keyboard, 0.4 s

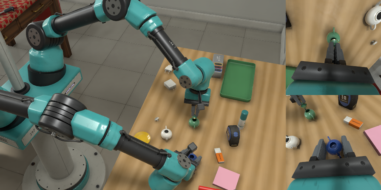R 141 949 594, 57 44 69, 77 0 -64, 44. L 174 912 784, -5 97 -22, -97 0 23, 4. Camera 1778, -3 72 70, 100 4 0

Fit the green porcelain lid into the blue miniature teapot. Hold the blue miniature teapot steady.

R> x3 L> a2 s16 e2
